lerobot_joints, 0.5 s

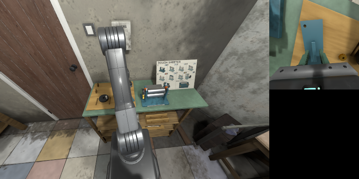R joints -10 43 95 0 42 -13, 524 17 45, 0 0 -100, -39 92 0, 36. Torso joints 459. Base. Head -5 44. Camera -86 -7 684, 71 -7 -70, -9 -100 0
{"j1.pos": -10.1, "j2.pos": 42.6, "j3.pos": 95.3, "j4.pos": 0.2, "j5.pos": 42.1, "j6.pos": -12.9, "grip.pos": 32, "t1.pos": 459.5, "forward.pos": 0.0, "left.pos": 0.0, "turn_left.pos": 0.0, "pan.pos": -5.3, "tilt.pos": 44.4}

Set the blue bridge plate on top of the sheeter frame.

{"j1.pos": -10.1, "j2.pos": 43.9, "j3.pos": 95.5, "j4.pos": 0.2, "j5.pos": 40.5, "j6.pos": -12.9, "grip.pos": 0, "t1.pos": 459.5, "forward.pos": 0.0, "left.pos": 0.0, "turn_left.pos": 0.0, "pan.pos": -5.3, "tilt.pos": 44.4}
